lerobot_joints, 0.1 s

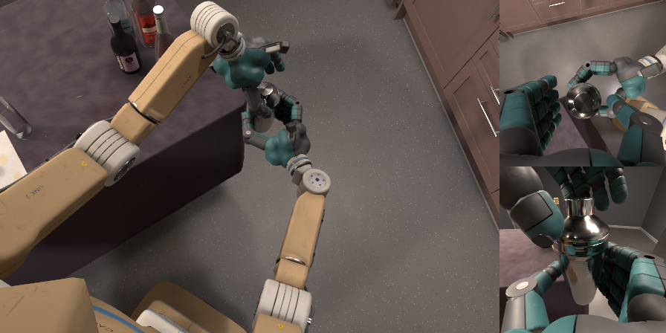R joints 42 -3 35 91 -43 -11, 728 92 193, 53 82 -21, 84 -55 0, 69, tips 0 -51 180, 43 44 184, 14 45 184, -14 44 184, -43 44 184. L joints 55 11 61 -148 94 -132, 727 105 306, 25 -36 -90, -84 -54 -2, 94, tips 0 62 181, 43 -59 184, 14 -59 184, -14 -59 184, -43 -59 184. Torso joints 747. Camera 202 -123 1225, 33 15 -93, 52 -85 5
{"right_j1.pos": 41.7, "right_j2.pos": -2.8, "right_j3.pos": 34.8, "right_j4.pos": 91.5, "right_j5.pos": -43.1, "right_j6.pos": -10.7, "right_grip.pos": 44, "right_thumb_x.pos": 0.0, "right_thumb_y.pos": -50.5, "right_thumb_z.pos": 180.0, "right_index_x.pos": 42.7, "right_index_y.pos": 44.4, "right_index_z.pos": 183.6, "right_middle_x.pos": 14.2, "right_middle_y.pos": 44.5, "right_middle_z.pos": 183.6, "right_ring_x.pos": -14.2, "right_ring_y.pos": 44.4, "right_ring_z.pos": 183.6, "right_little_x.pos": -42.7, "right_little_y.pos": 44.4, "right_little_z.pos": 183.6, "left_j1.pos": 54.8, "left_j2.pos": 10.5, "left_j3.pos": 61.1, "left_j4.pos": -148.3, "left_j5.pos": 93.7, "left_j6.pos": -131.8, "left_grip.pos": 60, "left_thumb_x.pos": 0.0, "left_thumb_y.pos": 61.5, "left_thumb_z.pos": 180.9, "left_index_x.pos": 42.7, "left_index_y.pos": -58.7, "left_index_z.pos": 183.8, "left_middle_x.pos": 14.2, "left_middle_y.pos": -58.7, "left_middle_z.pos": 183.8, "left_ring_x.pos": -14.2, "left_ring_y.pos": -58.7, "left_ring_z.pos": 183.8, "left_little_x.pos": -42.7, "left_little_y.pos": -58.7, "left_little_z.pos": 183.8, "t1.pos": 746.8}

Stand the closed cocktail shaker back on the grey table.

{"right_j1.pos": 41.7, "right_j2.pos": -2.8, "right_j3.pos": 34.9, "right_j4.pos": 91.4, "right_j5.pos": -43.1, "right_j6.pos": -10.6, "right_grip.pos": 35, "right_thumb_x.pos": 0.0, "right_thumb_y.pos": -27.0, "right_thumb_z.pos": 176.1, "right_index_x.pos": 42.7, "right_index_y.pos": 33.7, "right_index_z.pos": 182.4, "right_middle_x.pos": 14.2, "right_middle_y.pos": 33.7, "right_middle_z.pos": 182.5, "right_ring_x.pos": -14.2, "right_ring_y.pos": 33.4, "right_ring_z.pos": 180.8, "right_little_x.pos": -42.7, "right_little_y.pos": 33.6, "right_little_z.pos": 182.4, "left_j1.pos": 53.8, "left_j2.pos": 10.7, "left_j3.pos": 61.2, "left_j4.pos": -147.3, "left_j5.pos": 92.4, "left_j6.pos": -132.2, "left_grip.pos": 61, "left_thumb_x.pos": 0.0, "left_thumb_y.pos": 61.5, "left_thumb_z.pos": 180.8, "left_index_x.pos": 42.7, "left_index_y.pos": -59.2, "left_index_z.pos": 183.8, "left_middle_x.pos": 14.2, "left_middle_y.pos": -59.2, "left_middle_z.pos": 183.8, "left_ring_x.pos": -14.2, "left_ring_y.pos": -59.2, "left_ring_z.pos": 183.8, "left_little_x.pos": -42.7, "left_little_y.pos": -59.2, "left_little_z.pos": 183.8, "t1.pos": 746.9}
